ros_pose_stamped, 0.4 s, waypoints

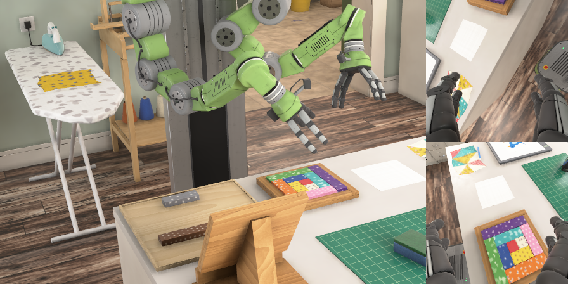R 535 172 142, 13 64 -76, 98 -19 1, 126, tips 18 -93 134, 18 93 134, -18 93 135, -18 -93 134. L 302 399 129, 47 -9 -88, -74 -59 -33, 126, tips 18 74 147, 18 -74 147, -18 -74 147, -18 74 147. Base. Camera 2163 -430 857, -90 18 -39, 22 97 -6
right_pose: {position: {x: 0.5355, y: 0.1725, z: 0.1417}, orientation: {x: -0.722, y: -0.599, z: -0.268, w: 0.219}}
right_gripper: {position: 0.1261}
right_thumb: {thumb_x: 0.0184, thumb_y: -0.0929, thumb_z: 0.1336}
right_index: {index_x: 0.0184, index_y: 0.0931, index_z: 0.1341}
right_middle: {middle_x: -0.0184, middle_y: 0.0933, middle_z: 0.1345}
right_ring: {ring_x: -0.0184, ring_y: -0.0933, ring_z: 0.1342}
left_pose: {position: {x: 0.3015, y: 0.3986, z: 0.1295}, orientation: {x: -0.859, y: 0.449, z: -0.235, w: 0.069}}
left_gripper: {position: 0.1261}
left_thumb: {thumb_x: 0.0184, thumb_y: 0.0740, thumb_z: 0.1466}
left_index: {index_x: 0.0184, index_y: -0.0741, index_z: 0.1465}
left_middle: {middle_x: -0.0184, middle_y: -0.0741, middle_z: 0.1465}
left_ring: {ring_x: -0.0184, ring_y: 0.0741, ring_z: 0.1465}
base: {forward: 0.0000, left: 0.0000, turn_left: 0.000}

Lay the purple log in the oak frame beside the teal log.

right_pose: {position: {x: 0.5208, y: 0.1474, z: 0.1785}, orientation: {x: -0.790, y: -0.508, z: -0.289, w: 0.184}}
right_thumb: {thumb_x: 0.0184, thumb_y: -0.0933, thumb_z: 0.1343}
right_index: {index_x: 0.0184, index_y: 0.0928, index_z: 0.1345}
right_middle: {middle_x: -0.0184, middle_y: 0.0926, middle_z: 0.1348}
right_ring: {ring_x: -0.0184, ring_y: -0.0927, ring_z: 0.1345}
left_pose: {position: {x: 0.3016, y: 0.3986, z: 0.1297}, orientation: {x: -0.859, y: 0.449, z: -0.235, w: 0.070}}
base: {forward: 0.0001, left: 0.0001, turn_left: 0.000}
